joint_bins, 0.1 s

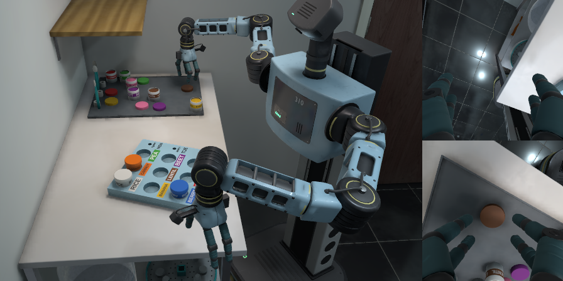R joints 76 131 -84 95 -81 85 49, 150 -663 897, 0 0 -100, -9 100 0, 56, tips 19 -36 131, 19 36 131, -19 36 131, -19 -36 131. L joints 88 44 -74 85 -93 104 -50, 532 237 949, 0 0 -100, 0 -100 0, 112, tips 19 66 131, 19 -66 131, -19 -66 131, -19 66 131. Torso joints 612. Base. Camera 835 772 1676, -40 -71 -58, -88 48 2

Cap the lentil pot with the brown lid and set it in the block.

128 128 125 128 128 125 128 129 128 128 128 128 128 128 128 128 128 128 128 128 128 128 128 128 128 128 128 255 128 128 128 128 128 128 128 128 128 128 128 128 128 128 128 128
